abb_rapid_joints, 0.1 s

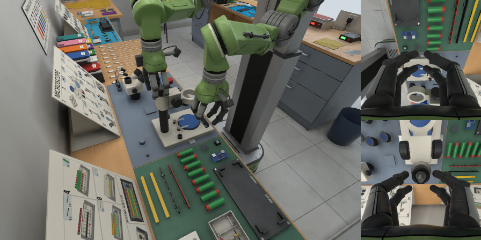R joints -36 51 6 43 137 123 83, 568 150 232, 0 -1 -100, 0 100 -1, 48, tips 18 -32 146, 18 32 147, -18 28 146, -18 -28 147. L joints 18 -20 69 57 130 135 -72, 460 321 198, 0 0 -100, 100 -7 0, 10, tips 19 13 146, 18 -13 146, -18 -13 146, -18 13 147. Torso joints 838. Base. Camera 724 672 614, -31 -65 -70, -90 43 0
T_ROB_R: MoveAbsJ [-35.6,50.6,5.9,42.8,136.7,123.4,82.8], vmax, fine, tool0;
T_ROB_R: g_MoveTo 47.7;
T_ROB_R: Set_thumb [18.3,-31.7,146.3];
T_ROB_R: Set_index [18.4,32.0,146.8];
T_ROB_R: Set_middle [-18.4,28.1,146.4];
T_ROB_R: Set_ring [-18.4,-28.2,146.7];
T_ROB_L: MoveAbsJ [18.0,-19.9,69.1,56.8,129.9,134.6,-72.2], vmax, fine, tool0;
T_ROB_L: g_MoveTo 9.6;
T_ROB_L: Set_thumb [18.8,13.0,146.3];
T_ROB_L: Set_index [18.4,-12.6,146.2];
T_ROB_L: Set_middle [-18.4,-13.1,146.4];
T_ROB_L: Set_ring [-18.4,13.0,146.6];
Set_torso [837.6];
Set_base [0.0,0.0,0.0];

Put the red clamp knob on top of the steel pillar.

T_ROB_R: MoveAbsJ [-35.7,49.8,9.4,43.7,133.0,129.4,78.7], vmax, fine, tool0;
T_ROB_R: g_MoveTo 48.0;
T_ROB_R: Set_thumb [18.3,-33.7,146.3];
T_ROB_R: Set_index [18.4,33.0,146.8];
T_ROB_R: Set_middle [-18.4,33.1,146.4];
T_ROB_R: Set_ring [-18.4,-33.2,146.7];
T_ROB_L: MoveAbsJ [18.0,-20.0,69.1,56.9,129.9,134.7,-72.2], vmax, fine, tool0;
T_ROB_L: Set_thumb [18.8,13.1,146.3];
T_ROB_L: Set_index [18.4,-13.0,146.3];
T_ROB_L: Set_middle [-18.4,-13.4,147.0];
T_ROB_L: Set_ring [-18.4,12.5,146.1];
Set_base [0.0,-0.1,0.0];
